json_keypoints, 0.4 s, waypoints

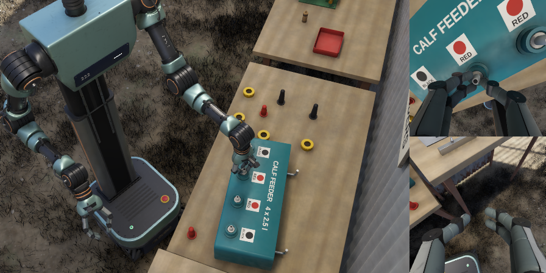R 402 -321 172, 63 -16 -76, -25 -97 -1, 26, tips 0 -22 146, 12 21 147, -12 21 146. L 585 231 177, 2 7 -100, -8 -99 -7, 8, tips 0 12 146, 12 -16 147, -12 -9 146. Base. Camera 1172 -494 1685, -43 39 -81, 70 71 -3
{"right": {"points": [327.0, -301.7, 263.0, 408.1, -298.4, 171.6, 396.5, -342.9, 171.4], "thumb": [0.0, -22.2, 145.8], "index": [11.5, 20.7, 147.0], "middle": [-11.5, 21.1, 146.4]}, "left": {"points": [582.6, 223.0, 296.3, 584.3, 217.0, 175.6, 586.4, 244.8, 177.5], "thumb": [0.0, 12.5, 145.7], "index": [11.5, -16.3, 147.1], "middle": [-11.5, -8.9, 146.0]}, "base": [0.0, 0.0, 0.000]}

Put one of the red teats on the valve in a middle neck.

{"right": {"points": [327.1, -301.6, 263.0, 408.1, -298.2, 171.6, 396.5, -343.2, 171.4], "thumb": [0.0, -21.9, 145.7], "index": [11.5, 21.3, 147.0], "middle": [-11.5, 21.2, 146.3]}, "left": {"points": [582.2, 222.1, 311.6, 583.0, 206.9, 190.3, 586.6, 253.0, 193.5], "thumb": [0.0, 22.5, 145.2], "index": [11.5, -21.2, 146.9], "middle": [-11.5, -21.3, 146.9]}, "base": [0.1, 0.0, 0.000]}
